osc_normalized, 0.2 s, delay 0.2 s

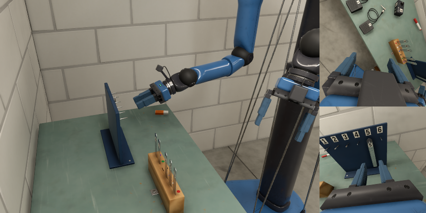R 584 -264 146, 91 -24 -34, -26 -97 0, 36. L 468 263 268, 45 5 -89, 55 -80 23, 94. Base. Camera 1046 586 656, -48 -73 -48, -83 55 0

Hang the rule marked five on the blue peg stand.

[0.000, 0.000, 0.000, 0.000, 0.000, 0.000, 0.24, 0.000, 0.000, 0.000, 0.000, 0.000, 0.000, -1.00, 0.000, 0.000, 0.000]
